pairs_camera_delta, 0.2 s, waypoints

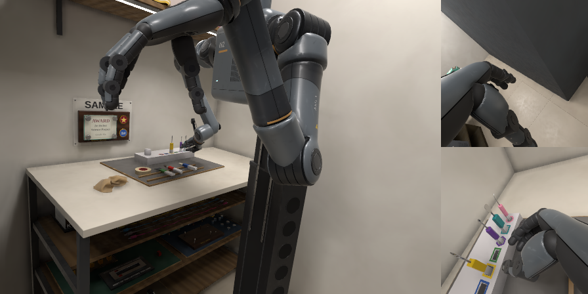R -197 1 1431, -83 37 42, 49 12 86, 27, tips 17 25 124, 26 69 125, 6 69 125, -13 40 66. L -83 -61 341, -11 97 20, 89 1 46, 96, tips 17 13 122, 29 -106 123, 6 -107 125, -18 -107 121. Base. Camera 402, 11 -97 -20

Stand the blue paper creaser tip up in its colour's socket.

R: position x=+14 y=+6 z=+3 rotation rx=-14.2 ry=-3.5 rz=-10.5 thumb thumb_x=+0 thumb_y=+0 thumb_z=+0 index index_x=+0 index_y=+0 index_z=+0 middle middle_x=+0 middle_y=+0 middle_z=+0 ring ring_x=+0 ring_y=+0 ring_z=-1 | L: position x=+0 y=+0 z=+0 thumb thumb_x=+0 thumb_y=+0 thumb_z=+0 index index_x=+0 index_y=+0 index_z=+0 middle middle_x=+0 middle_y=+0 middle_z=+0 ring ring_x=+0 ring_y=+0 ring_z=+0 | base forward=+0 left=+0 turn_left=+0.0
